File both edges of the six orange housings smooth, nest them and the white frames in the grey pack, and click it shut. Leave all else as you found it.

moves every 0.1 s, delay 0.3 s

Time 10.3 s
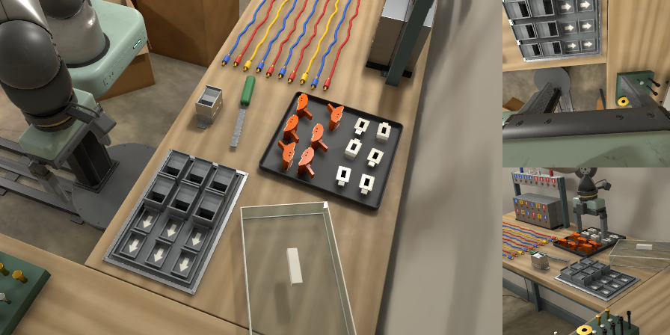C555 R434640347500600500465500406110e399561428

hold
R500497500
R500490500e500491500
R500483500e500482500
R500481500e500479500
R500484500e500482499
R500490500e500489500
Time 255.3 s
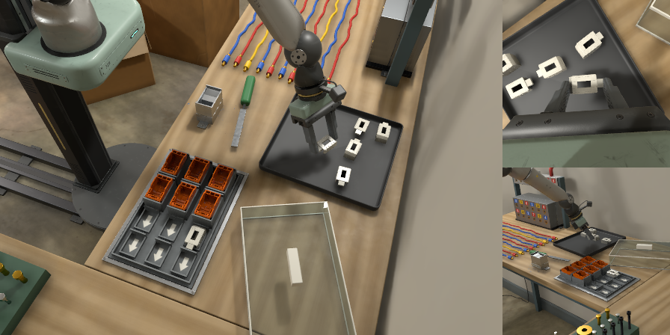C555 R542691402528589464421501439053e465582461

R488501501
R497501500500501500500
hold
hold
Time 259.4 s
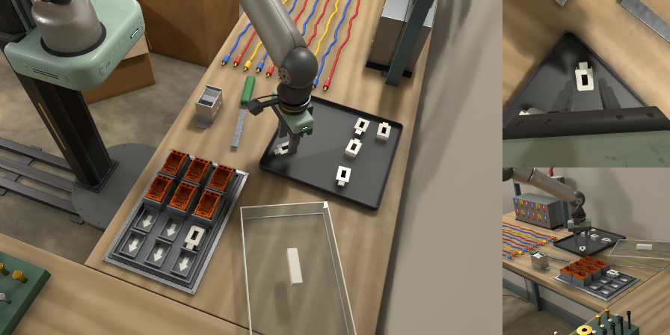C555 R524694404500600500458500591039e469589460

R500506500
hold
hold
hold
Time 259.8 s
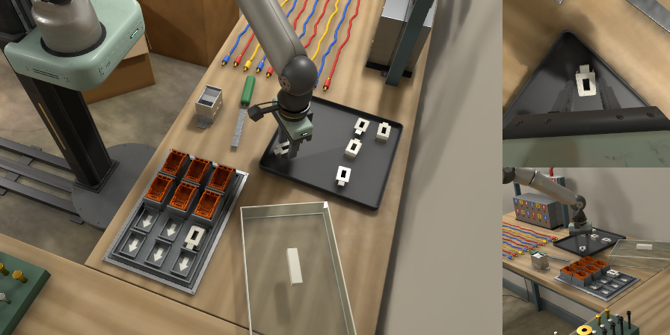C555 R524699404500600500460500592039e471592459

R501500500500500500484
hold
hold
hold
R500499500
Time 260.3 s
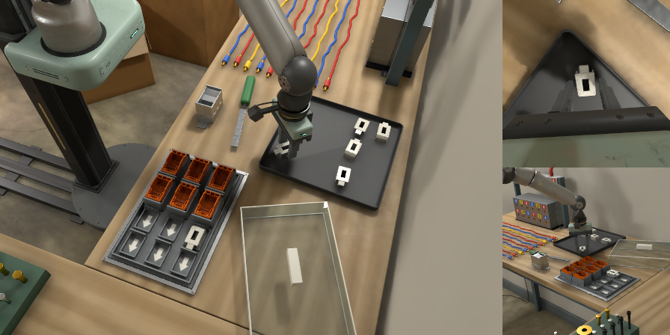C555 R524699404500600500460500592031e471592459

R500492500
R499483499
R493474495500498501500
R486471489500495501500
R474476479501491502500
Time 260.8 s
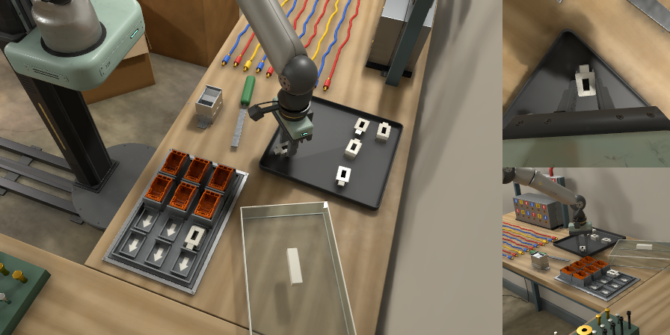C555 R524697404500600500460500592028e471591459

R463483470502487503500
R457488465502485503500
R454491464502484503500
R453494463502483503500
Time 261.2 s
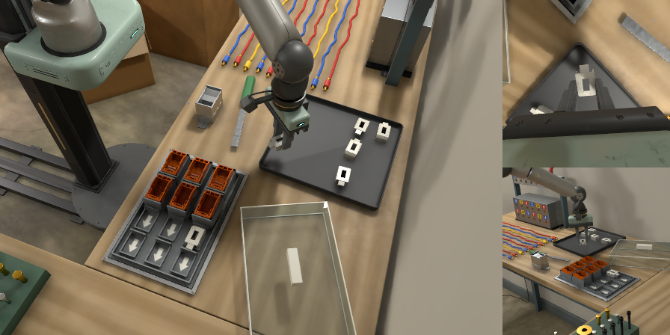C555 R516685397498600500450499587028e464582455

R453496462502483503500
R452499462502483503500
R453501462502483503500
R454504462503484502500
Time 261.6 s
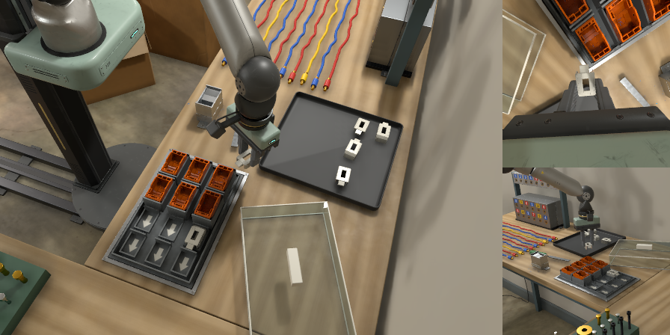C555 R498682383494600502433494574028e458578447

R455507463503484502500
R459509466502486502500
R465509472502488502500
R475507480502491502500
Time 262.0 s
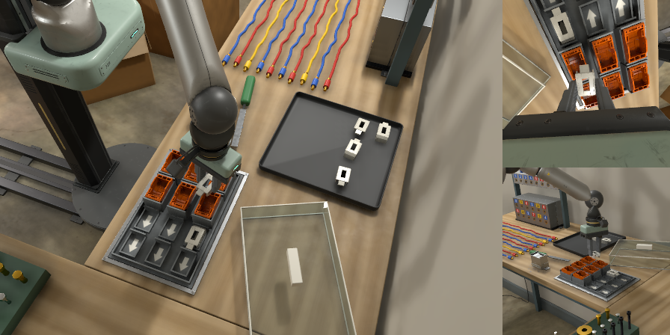C555 R475683363489599504415488551028e449578430

R484505487501494501500
R493503494
hold
R500500500
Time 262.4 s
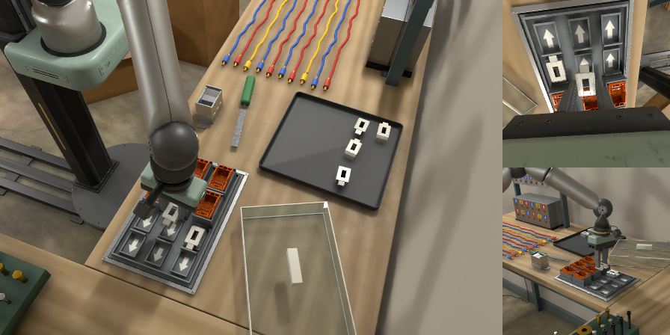C555 R462686353486599505408485537028e446581423

hold
R500501500
R500509501501499500500
R499519501
R499522500501500501500
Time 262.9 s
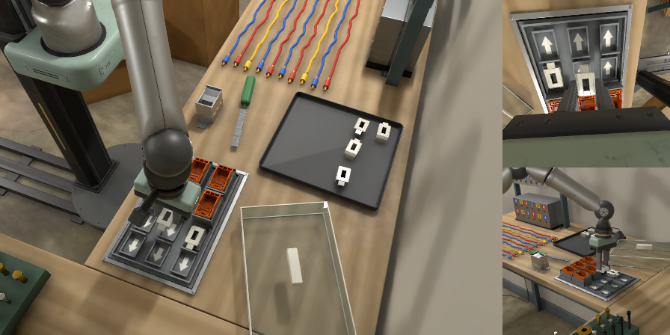C555 R460687351485599505407484535028e445581422

R499520500
R500514500
R501507500
R502502499499500499500
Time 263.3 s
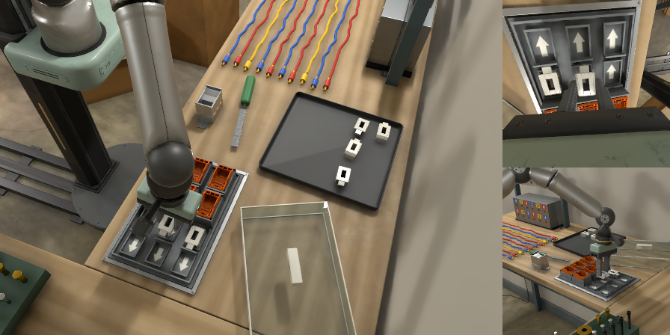C555 R460694351484599506407483534028e446585419

R503501499499500497500
R501502500498500493500
R499502500496500490500
R498502500496500491500
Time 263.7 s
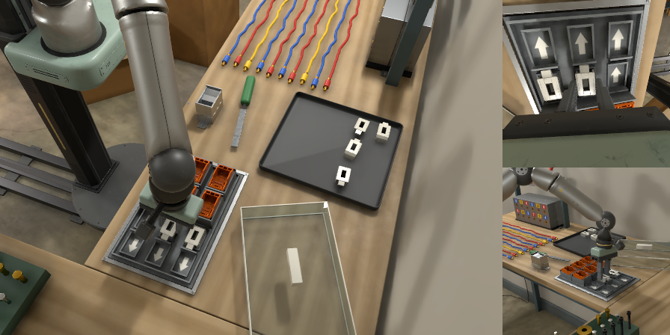C555 R460697351485599506407484534028e447587418

R499503501498500494500
R499502501499500497500
hold
hold
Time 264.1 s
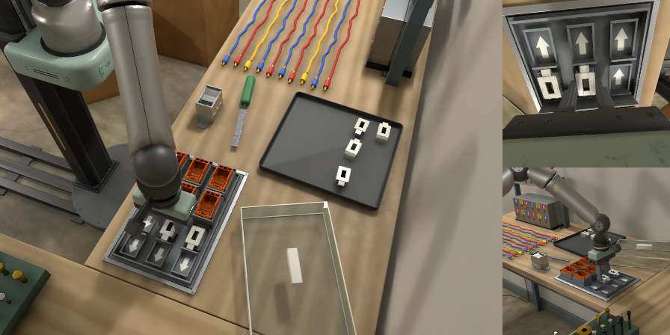C555 R460698351498600501406498534028e443582418

hold
hold
hold
hold
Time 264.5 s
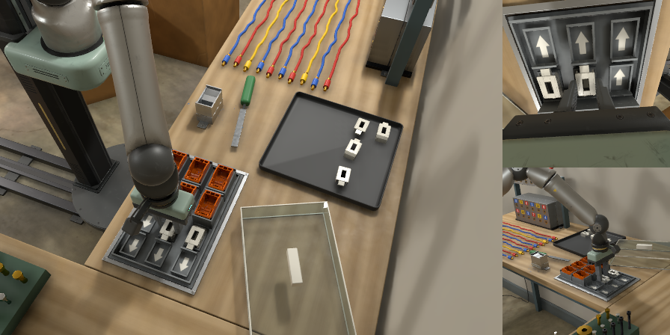C555 R460699351500600500406499534028e441581417

hold
hold
hold
hold
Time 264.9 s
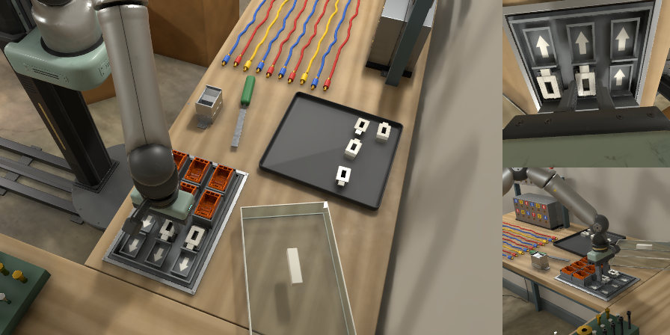C555 R460699351499600501406499534028e441581417

hold
hold
hold
hold
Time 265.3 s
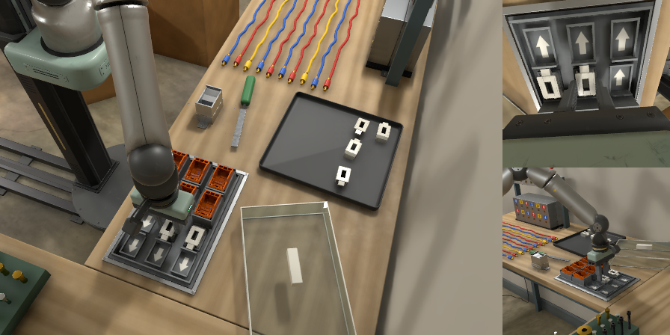C555 R460699351499600501406499534028e441581417

hold
hold
hold
hold
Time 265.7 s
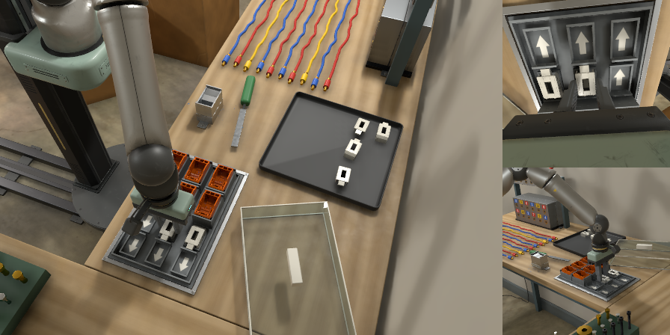C555 R460699351499600501406499534028e441581417

R500500500500500500510
R500500500500500500508
hold
hold
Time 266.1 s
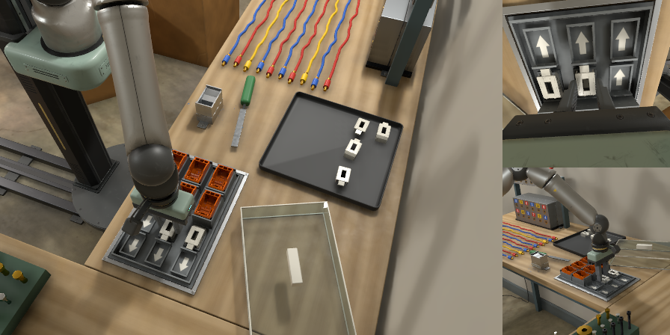C555 R460699351499600501406499534028e441581417

R500496500
R500487500
R506479503
R516476509500500499500
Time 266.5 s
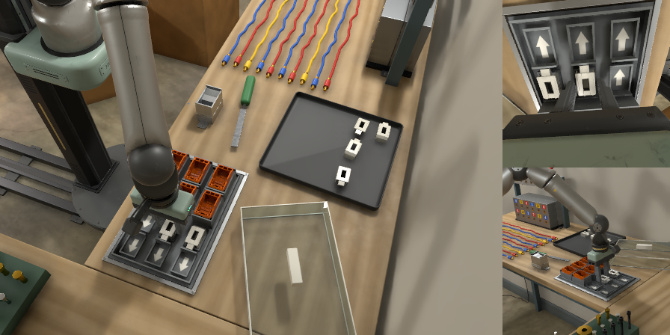C555 R460699351499600501406499534036e441581417

R529481518499501499504
R541489526499501498500
R550496531499501498500
R553498532499502498500
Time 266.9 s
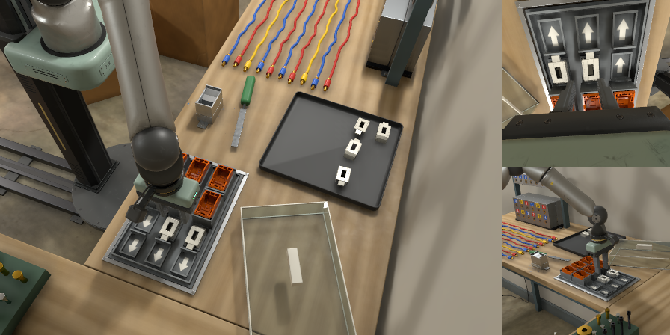C555 R465690354500600500406500535036e441577421

R554499534499502497500
R554499534499502497500
R554500533499502498500
R554501533499501498500
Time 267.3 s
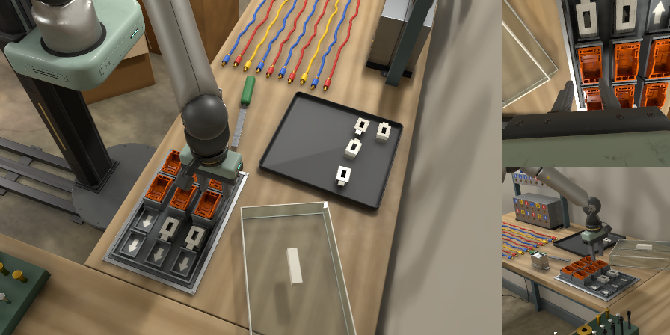C555 R490688370504600498407504537040e450576434

R553501533499501497500
R553501533499502497500
R554502534499502497500
R554503533498502497500
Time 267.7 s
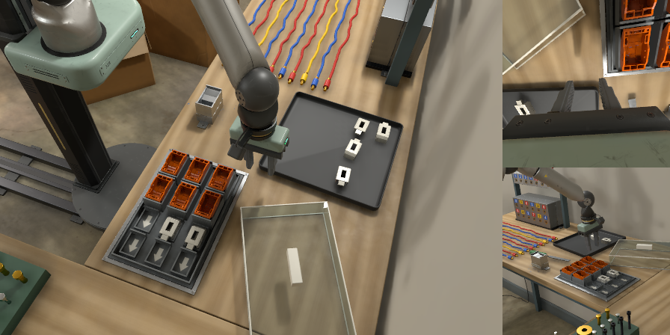C555 R511688383507600497408508539040e457578442

R553503533498502497500
R553504533499501497500
R554505533499501497500
R554505533499502497500
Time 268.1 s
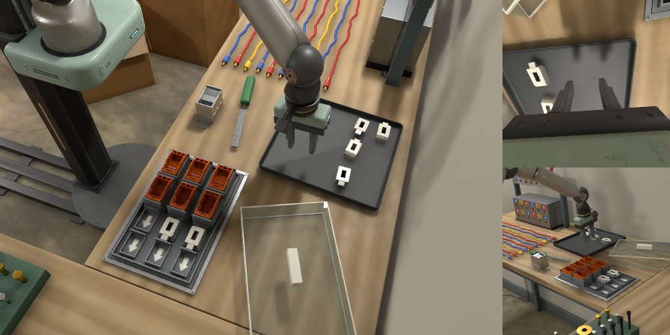C555 R534689399511599494410512542040e465586451

R551505532499502497500
R545505528
R535505521499501498500
R525503515
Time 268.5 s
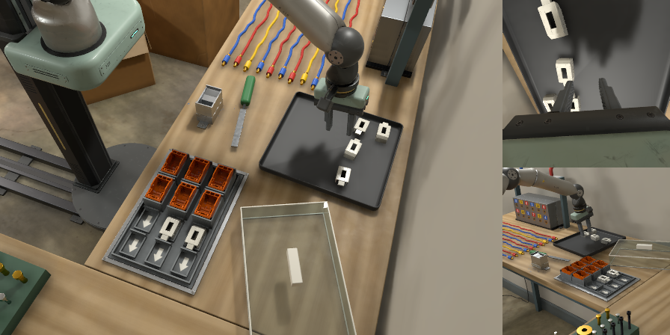C555 R558691414514599493412516544040e474599458

R515501509500500498500
hold
hold
hold
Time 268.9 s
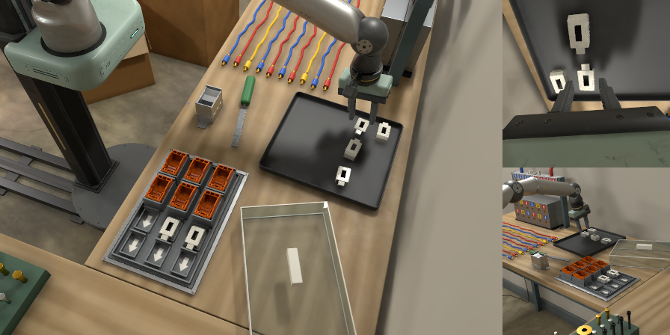C555 R572692423516598491412519545040e479615460

hold
R500506500
R501512500
R501514500500501501500
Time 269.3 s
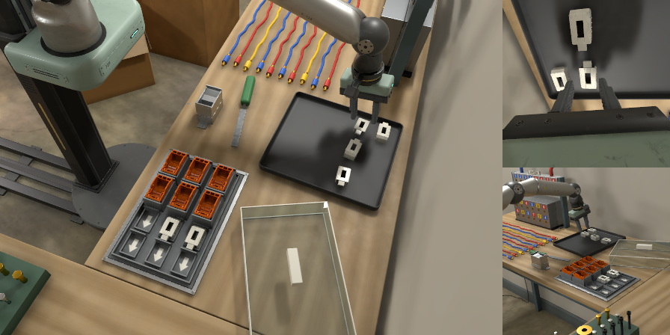C555 R572692423517598491413519545040e479617459

R500512500
R500507500500500500500
hold
R500500500
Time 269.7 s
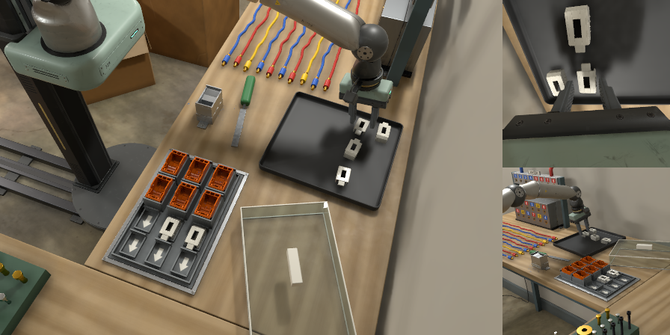C555 R573697423516598491413519545040e480620459

hold
R500500500500500500484
hold
hold
hold
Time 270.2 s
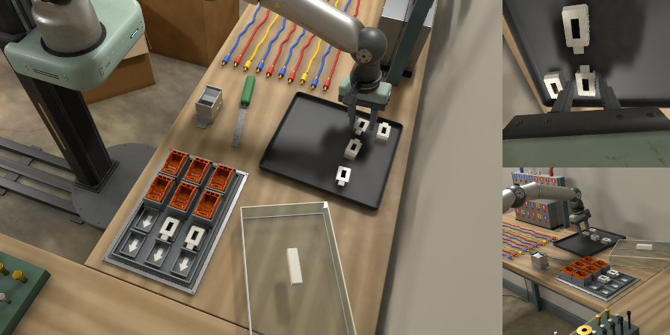C555 R573698423517598491413519545038e480621459

R500498500
R500491500500500500494
R499482500
R495473496
R489469490
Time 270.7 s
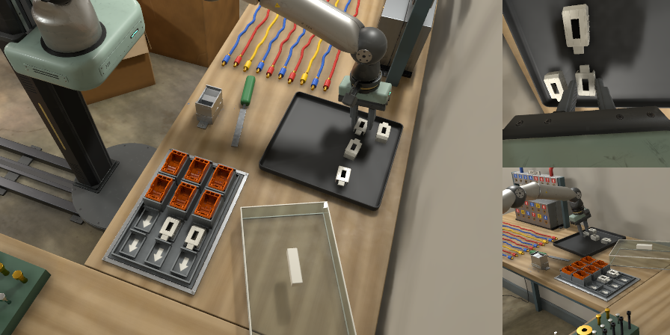C555 R573698423517598491413519545029e480621459

R476475480501499501500
R464484470501499502500
R457488463501499502500
R454488461500498502500
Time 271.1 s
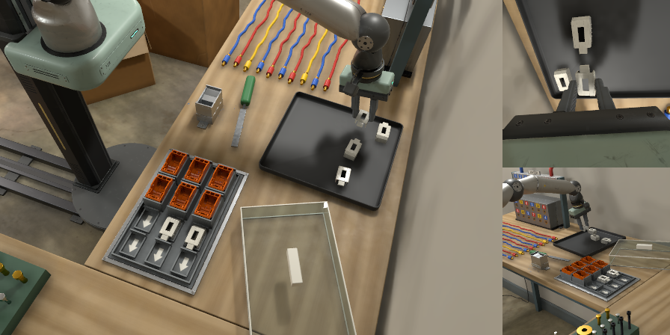C555 R570687421517598491413519545029e478611459

R454490461500498502500e483471488
R454492461501499503500e483477485
R453494460501499503500e483481482
R453496459501498502500
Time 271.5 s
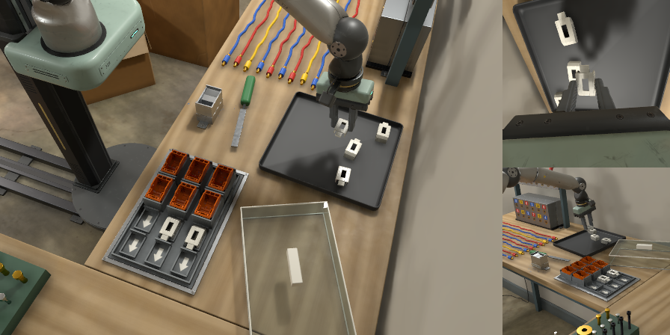C555 R550680403515599493411516543029e469591454

R453498460501498502500
R453499460501499502500
R453501460501499502500
R454502460500498502500
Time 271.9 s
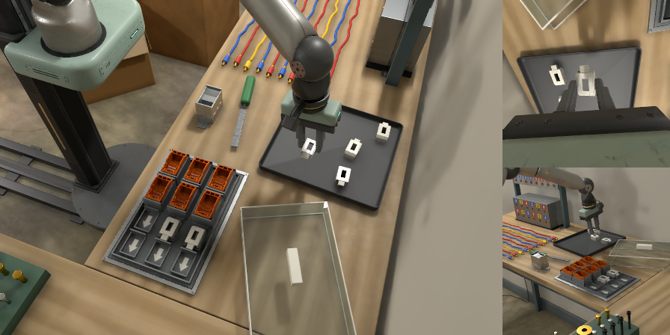C555 R532678388512599494410513541029e463585447

R454504461500498502500
R453506461501499503500
R453508460501499502500
R454510460501499502500
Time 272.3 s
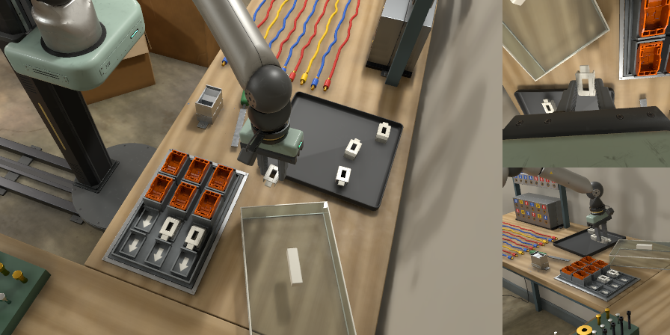C555 R511679369509599496408510539029e456581436

R454511461501499502500
R456512462500498502500
R459513465
R465511470501499501500
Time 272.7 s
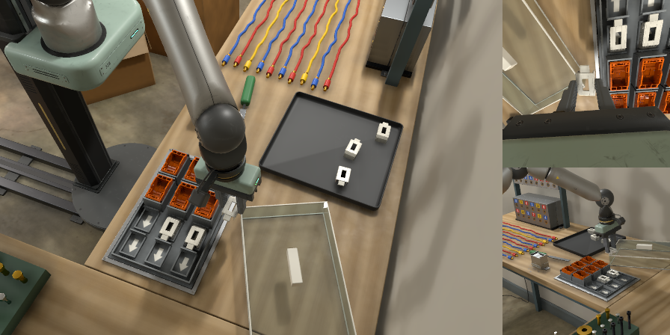C555 R491682352506600497407506537029e449583424

R475508479
R485505486500499501500
R493503494
hold
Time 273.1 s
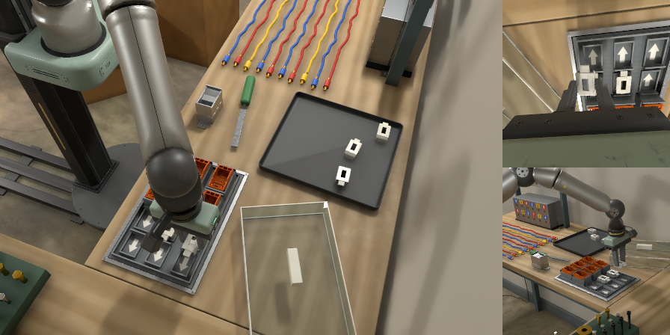C555 R473687336504600499407504535029e442588413

hold
hold
R500507499
R500514498501501501500
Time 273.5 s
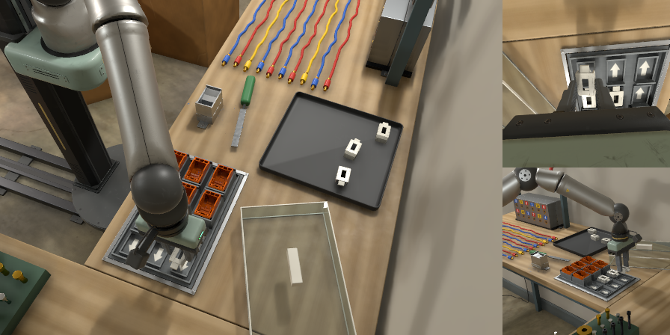C555 R468689332503600499406503534029e440590410

R500517499
R500515500500500500500
R500510500
R500506499
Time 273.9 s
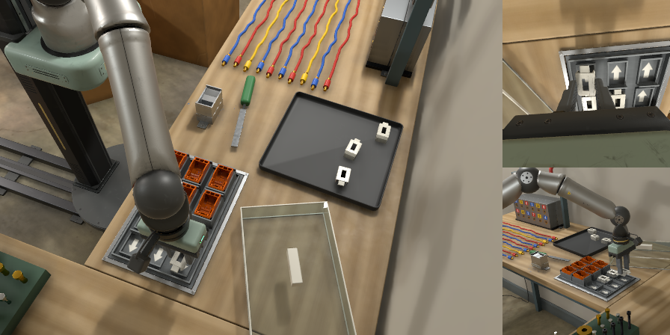C555 R469694332502600500406502535029e441594408

R502503499500500499500
R503501500499500497500
R501501500497500493500
R499502500496500490500
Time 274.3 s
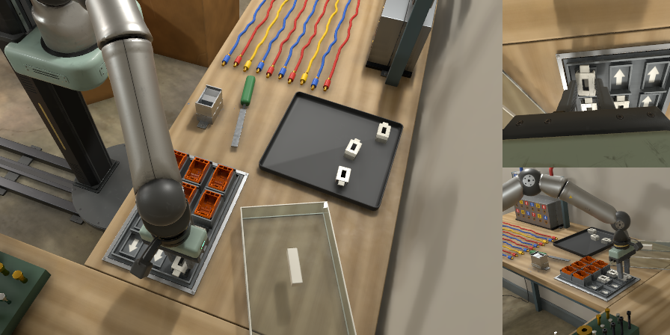C555 R469697331502600499406502535029e441595407

R498503500497500491500
R499503501498500494500
hold
hold
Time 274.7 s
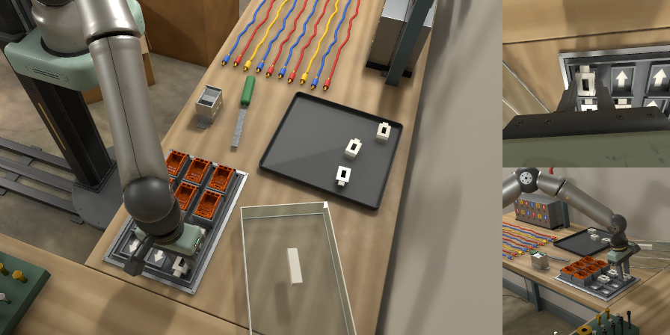C555 R469698331514599495407514535029e438592407

R500500500500500500500
hold
R500500500500500500510
R500500500500500500507
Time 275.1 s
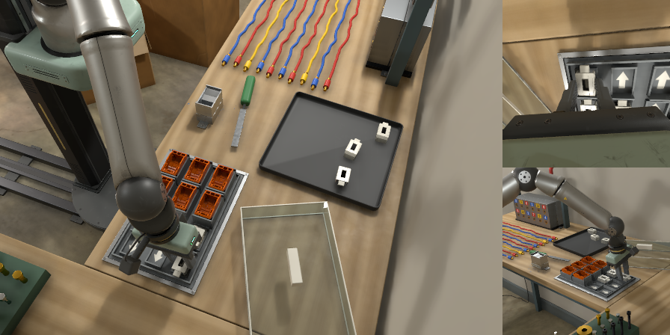C555 R469698332517598494408518534029e435590406

hold
hold
R500499500
R500491500
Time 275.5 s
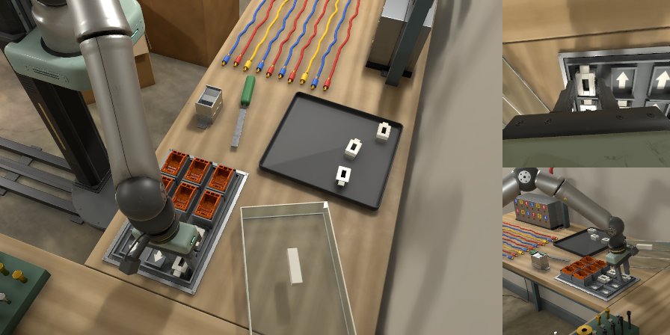C555 R469698332517598494408518534036e435590406

R501482500
R508474505
R518472510500500500504
R532479519
R544488527500499500500
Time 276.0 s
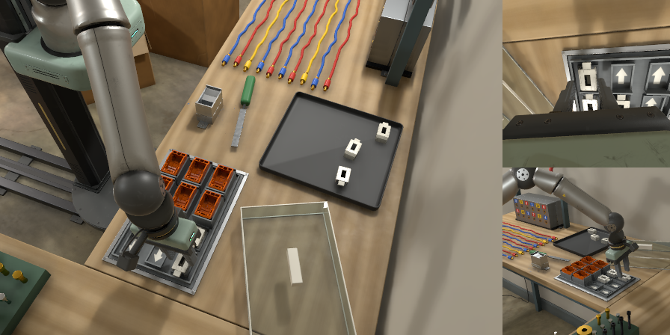C555 R469693332517598494408518535036e435588408

R552493531
R554495532
R554498532
R554499532500499500500
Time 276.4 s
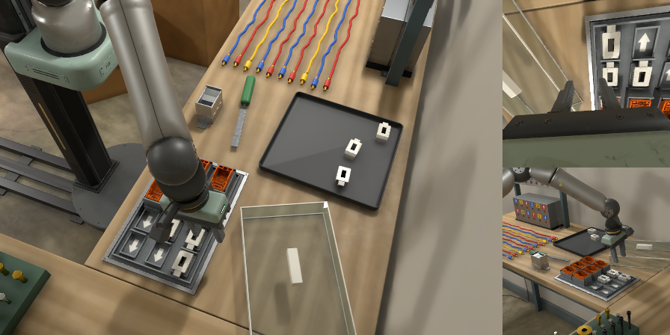C555 R485685342518598494408518534040e440583415

R554501532
R554503532500499499500
R554505533
R554507532
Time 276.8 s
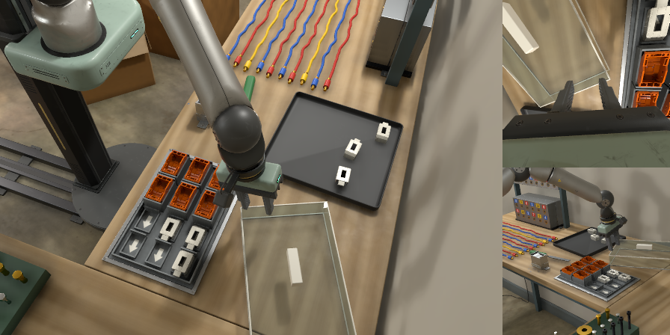C555 R509684356517598494407518533040e451585425

R554510532499499500500
R552512531
R548512528
R541511524
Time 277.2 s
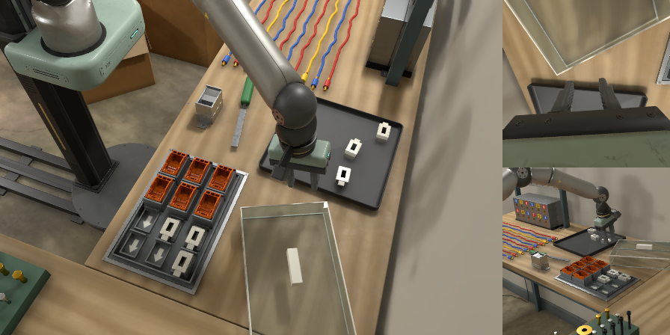C555 R533686371518598494407519532040e461593433

R530509518
R519505512500499499500
R509502505
R503501501
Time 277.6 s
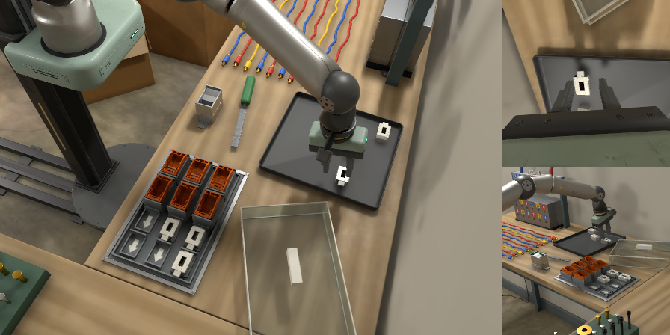C555 R552691383517598494407519531040e470608438

hold
hold
R500506500
R500512501500499500500
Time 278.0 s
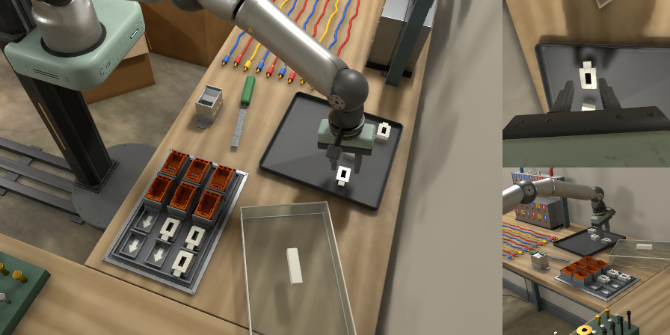C555 R556692386518598494407519531040e472614438

R500514501
R500512500
R500507500
hold
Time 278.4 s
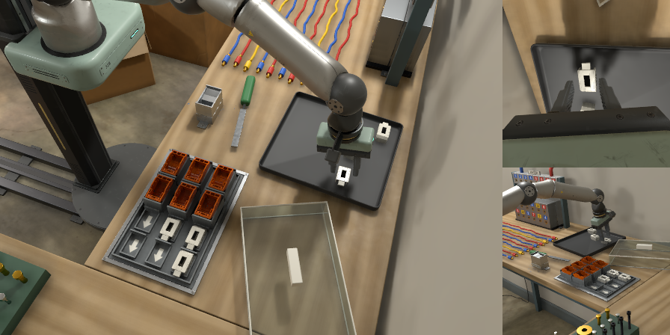C555 R556697386518598494407519530040e472616438

hold
hold
R500500500500499500484
hold
hold
